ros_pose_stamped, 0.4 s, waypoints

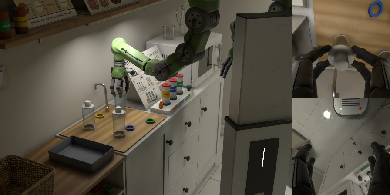R 367 -129 1031, 0 0 -100, 0 100 0, 126, tips 18 -74 147, 18 74 147, -18 74 147, -18 -74 147. L 488 477 945, 0 0 -100, -76 65 0, 42, tips 19 29 146, 18 -30 146, -18 -30 146, -18 29 146. Base. Camera -1525 891 1749, 89 -25 -38, -27 -96 -1
right_pose: {position: {x: 0.3667, y: -0.1292, z: 1.0314}, orientation: {x: 0.000, y: -1.000, z: 0.001, w: 0.001}}
right_gripper: {position: 0.1261}
right_thumb: {thumb_x: 0.0184, thumb_y: -0.0738, thumb_z: 0.1467}
right_index: {index_x: 0.0184, index_y: 0.0736, index_z: 0.1467}
right_middle: {middle_x: -0.0184, middle_y: 0.0736, middle_z: 0.1467}
right_ring: {ring_x: -0.0184, ring_y: -0.0736, ring_z: 0.1467}
left_pose: {position: {x: 0.4878, y: 0.4773, z: 0.9449}, orientation: {x: -0.416, y: 0.909, z: 0.001, w: 0.002}}
left_gripper: {position: 0.0424}
left_thumb: {thumb_x: 0.0189, thumb_y: 0.0289, thumb_z: 0.1461}
left_index: {index_x: 0.0184, index_y: -0.0295, index_z: 0.1464}
left_middle: {middle_x: -0.0184, middle_y: -0.0296, middle_z: 0.1462}
left_ring: {ring_x: -0.0184, ring_y: 0.0294, ring_z: 0.1465}
base: {forward: 0.0000, left: 0.0000, turn_left: 0.000}

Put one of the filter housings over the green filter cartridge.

right_pose: {position: {x: 0.3663, y: -0.1296, z: 1.0314}, orientation: {x: 0.000, y: -1.000, z: 0.000, w: 0.001}}
left_pose: {position: {x: 0.4882, y: 0.4771, z: 0.9618}, orientation: {x: -0.416, y: 0.909, z: 0.001, w: 0.002}}
left_gripper: {position: 0.0277}
left_thumb: {thumb_x: 0.0186, thumb_y: 0.0152, thumb_z: 0.1425}
left_index: {index_x: 0.0184, index_y: -0.0091, index_z: 0.1407}
left_middle: {middle_x: -0.0184, middle_y: -0.0091, middle_z: 0.1406}
left_ring: {ring_x: -0.0184, ring_y: 0.0087, ring_z: 0.1408}
base: {forward: 0.0001, left: 0.0000, turn_left: 0.000}
